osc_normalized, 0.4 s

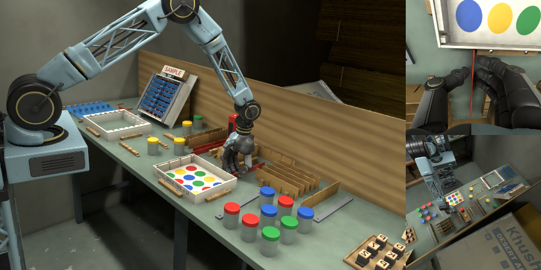R 771 -20 33, -1 8 -100, -20 98 8, 14, tips 0 -20 176, 30 18 178, 0 18 178, -30 18 178. Base. Camera 17 -1020 672, 47 80 -37, 87 -48 6

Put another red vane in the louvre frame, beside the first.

[0.001, -0.005, -0.031, 0.000, 0.000, 0.000, 0.81, 0.000, 0.000, 0.000, 0.000, 0.000, 0.000, 0.000, 0.000, 0.000, 0.000, 0.000, 0.000, 0.000, 0.000, 0.000]
